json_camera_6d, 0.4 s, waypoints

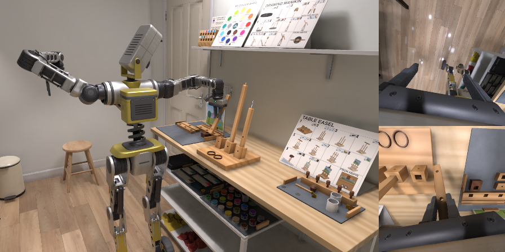R 178 -57 1611, 5 93 37, -70 -23 67, 22. L -770 -198 1548, -3 96 29, 84 -14 52, 110. Base. Camera 612, 3 -96 -29
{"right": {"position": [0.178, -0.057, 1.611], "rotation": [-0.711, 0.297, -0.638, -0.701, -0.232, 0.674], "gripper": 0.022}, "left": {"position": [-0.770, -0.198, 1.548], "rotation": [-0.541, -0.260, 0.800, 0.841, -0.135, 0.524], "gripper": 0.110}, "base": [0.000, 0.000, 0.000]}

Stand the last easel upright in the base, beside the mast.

{"right": {"position": [0.209, -0.058, 1.547], "rotation": [-0.755, 0.553, -0.353, -0.557, -0.257, 0.790], "gripper": 0.000}, "left": {"position": [-0.771, -0.198, 1.548], "rotation": [-0.541, -0.260, 0.800, 0.841, -0.135, 0.524], "gripper": 0.110}, "base": [0.001, 0.000, 0.000]}
